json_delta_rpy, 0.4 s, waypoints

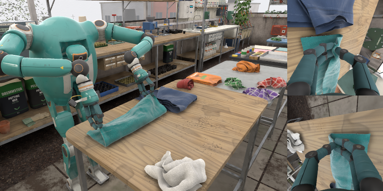R 594 -184 884, 39 0 -92, -92 0 -39, 0, tips 0 -7 144, 12 7 146, -12 4 146. L 544 180 889, 64 2 -77, 77 5 64, 0, tips 0 7 143, 12 -10 145, -12 -9 145. Base. Camera 1230 -560 1317, -65 65 -39, 71 70 -1

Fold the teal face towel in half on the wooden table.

{"right": {"position": {"x": -4.3, "y": -1.0, "z": -11.9}, "rotation": {"roll": 0.2, "pitch": 3.3, "yaw": -0.1}, "thumb": {"thumb_x": 0.0, "thumb_y": 1.3, "thumb_z": -1.0}, "index": {"index_x": 0.0, "index_y": -1.2, "index_z": -0.6}, "middle": {"middle_x": 0.0, "middle_y": 0.3, "middle_z": -0.2}}, "left": {"position": {"x": -13.9, "y": 1.1, "z": -18.4}, "rotation": {"roll": -0.8, "pitch": 1.8, "yaw": 0.5}, "thumb": {"thumb_x": 0.0, "thumb_y": -17.6, "thumb_z": -10.5}, "index": {"index_x": 0.0, "index_y": 17.3, "index_z": -8.2}, "middle": {"middle_x": 0.0, "middle_y": 15.1, "middle_z": -7.3}}, "base": {"forward": 0.5, "left": 0.2, "turn_left": 0.0}}
